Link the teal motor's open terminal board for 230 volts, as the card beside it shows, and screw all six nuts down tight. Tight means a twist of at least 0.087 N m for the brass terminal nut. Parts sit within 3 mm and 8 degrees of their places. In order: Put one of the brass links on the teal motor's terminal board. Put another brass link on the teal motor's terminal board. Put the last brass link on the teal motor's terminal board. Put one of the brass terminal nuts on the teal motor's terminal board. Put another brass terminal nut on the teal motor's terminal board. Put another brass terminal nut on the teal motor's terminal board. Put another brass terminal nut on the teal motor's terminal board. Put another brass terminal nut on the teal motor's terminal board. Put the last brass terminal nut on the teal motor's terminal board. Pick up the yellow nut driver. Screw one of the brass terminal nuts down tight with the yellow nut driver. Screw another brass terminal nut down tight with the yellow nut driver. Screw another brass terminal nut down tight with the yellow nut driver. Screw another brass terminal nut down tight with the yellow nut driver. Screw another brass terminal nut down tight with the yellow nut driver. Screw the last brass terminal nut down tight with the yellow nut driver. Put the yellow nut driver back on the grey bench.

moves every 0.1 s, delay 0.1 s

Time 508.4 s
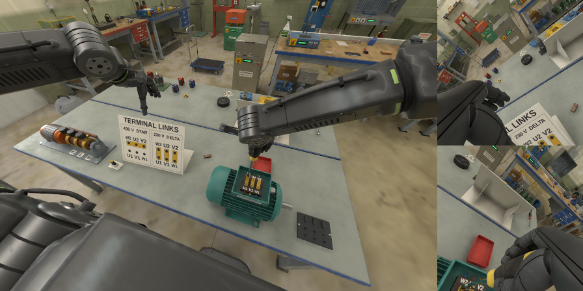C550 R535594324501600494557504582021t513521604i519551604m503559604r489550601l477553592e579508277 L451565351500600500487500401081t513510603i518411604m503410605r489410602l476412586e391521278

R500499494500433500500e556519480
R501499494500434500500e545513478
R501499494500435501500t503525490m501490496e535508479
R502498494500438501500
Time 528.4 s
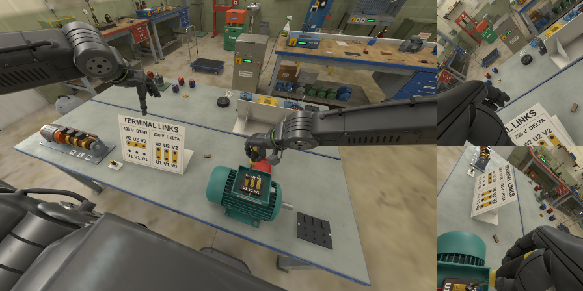C550 R535598321505600496442506581020t513522604i518551605m504559604r489551602l477553592e602516268 L450565351500600500487500401081t513510603i518411604m503410605r489410602l476412586e390521278

R500497505502565501500
R500498505502567500500r501496498e461498526
R499498504502568499500e451492527
R500498504501568498500e438481523
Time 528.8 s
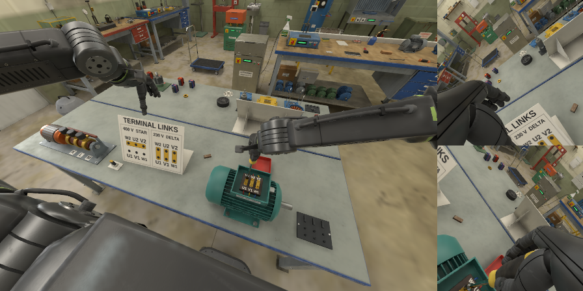C550 R534598323500600495513505599020t513522604i518551605m504559604r489551602l477553592e595519274 L450565351500600500487500401081t513510603i518411604m503410605r489410602l476412586e389521278

R501498502500566498500e429471515
R503492501501550499500e441470505
R503485500501527499500e466476497
R502485498501493499500e498484491
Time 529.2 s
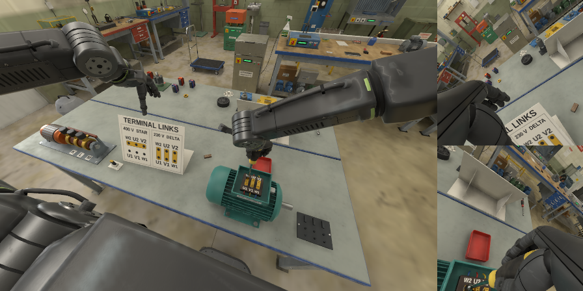C550 R535597324498600496573504568020t513522604i518551605m504559604r489551601l477553592e576512279 L450565351500600500487500401081t513510603i518411604m503410605r489410602l476412586e390521277

R501490496500463499500e525494488
R500495494500443500500e550510487
R499497494500435500500
R500498493500433500500
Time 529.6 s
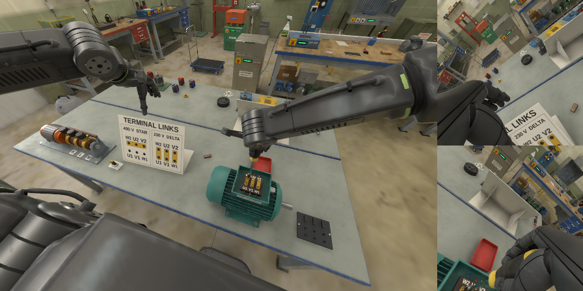C550 R535594324501600495540504591020t513522604i518551605m504559604r489551601l477553592e581508276 L450565351500600500487500401081t513510603i518411604m503410605r489410602l476412586e390521278

R500498493500432500500e547510477
R501498493500435501500e537505478
R502498493500440501500e525501482
R503497495501444501500e522509488
